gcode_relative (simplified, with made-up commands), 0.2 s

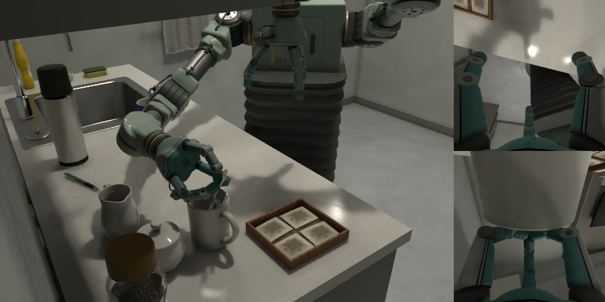R 761 -88 141, 49 86 -12, -74 48 47, 1, tips 0 -10 133, 7 6 133, -5 3 132. L 452 -10 228, 0 0 -100, 0 -100 0, 142, tips 0 82 147, 71 -41 147, -71 -41 147. Camera 1312 51 505, -86 -20 -47, -21 98 -3

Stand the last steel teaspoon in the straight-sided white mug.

T1 G91 G1 X-0.1 Y-0.5 Z-2.4 A0.0 B0.0 C0.0 S0.0
